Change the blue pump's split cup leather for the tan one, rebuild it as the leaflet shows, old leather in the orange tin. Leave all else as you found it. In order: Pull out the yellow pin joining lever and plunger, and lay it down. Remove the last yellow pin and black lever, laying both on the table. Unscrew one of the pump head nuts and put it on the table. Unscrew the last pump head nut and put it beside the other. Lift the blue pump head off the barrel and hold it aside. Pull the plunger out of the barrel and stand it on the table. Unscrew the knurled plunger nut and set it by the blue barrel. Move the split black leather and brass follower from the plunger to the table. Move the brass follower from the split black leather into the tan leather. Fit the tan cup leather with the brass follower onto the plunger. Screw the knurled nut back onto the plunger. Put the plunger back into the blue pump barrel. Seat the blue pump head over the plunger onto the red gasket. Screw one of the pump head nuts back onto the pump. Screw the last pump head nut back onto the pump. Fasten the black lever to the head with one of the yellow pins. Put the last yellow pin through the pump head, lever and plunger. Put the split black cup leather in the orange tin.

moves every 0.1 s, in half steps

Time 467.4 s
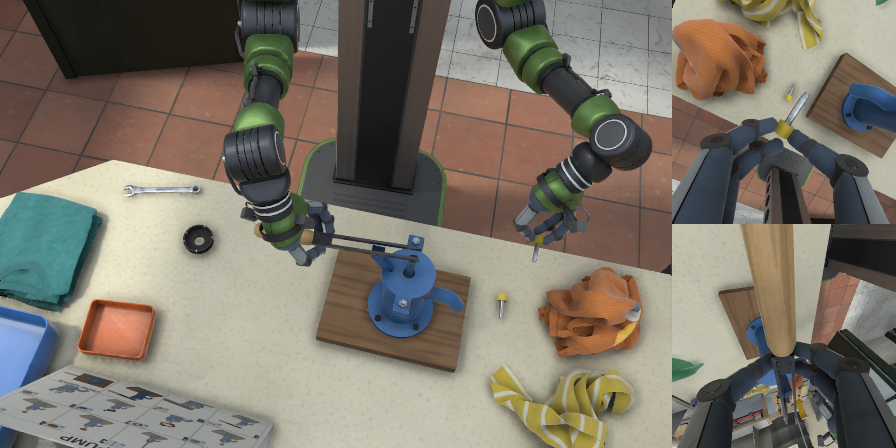C563 R491750372546588514518475595016t500483645i512516646m488516646e468719465 L588764382496598481402492482006t500512644i512485646m488493643e577725476

R501500512464504512500 L401440516498502501500
R501504510467504516500t500525489i500478489m500478491 L384458517
R502506506479502521500 L368472519
R503506503491500526500 L358482520
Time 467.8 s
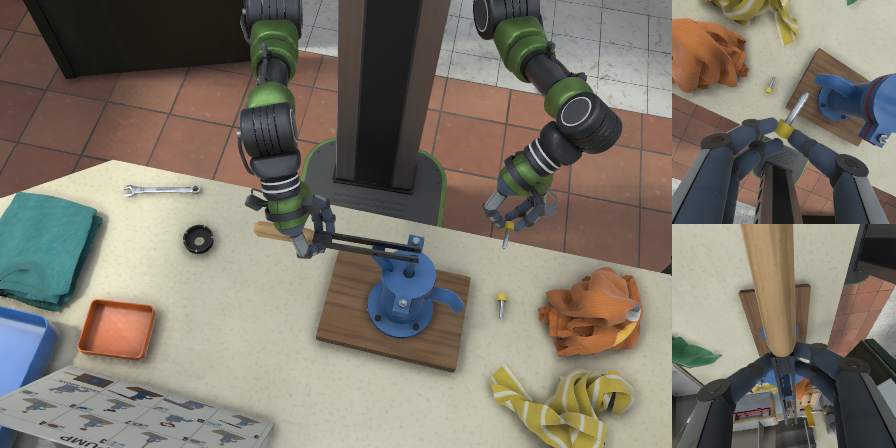C563 R491751373539592497521494598016t500483646i512516646m488516646e469722475 L571756385496598480402493483006t500512644i512485646m488493643e576725481

L352488522
R502498499501500512500 L350490523
L350490523
R501496502 L348490523
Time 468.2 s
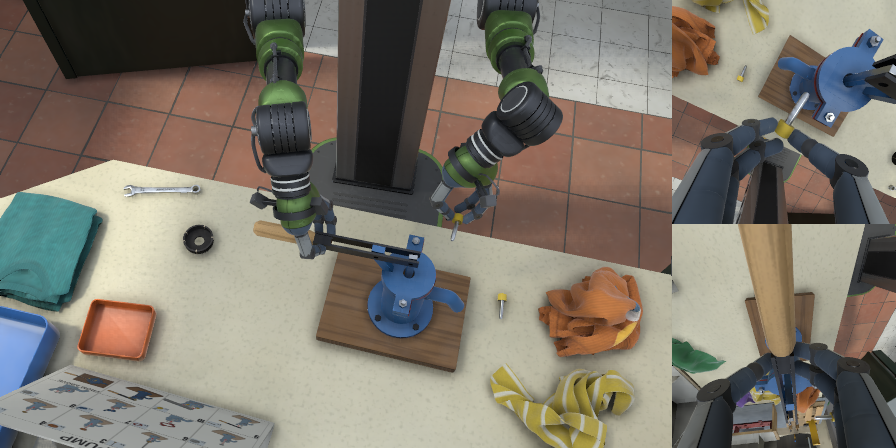C563 R491752373531595497522496598016t500483646i512516646m488516646e470722475 L548754388496598480402493483006t500512644i512485646m488493643e577725484

L352490522
L360490520
L386494508
L415494495
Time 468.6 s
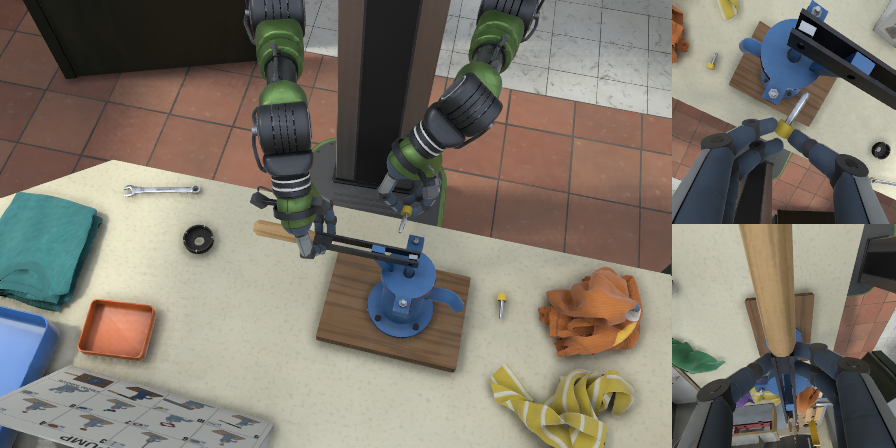C563 R491752373531595497522496598016t500483646i512516646m488516646e470722475 L526753390496598480402493483006t500512644i512485646m488493643e577725481

L448496478
L470498469
L486498473
hold
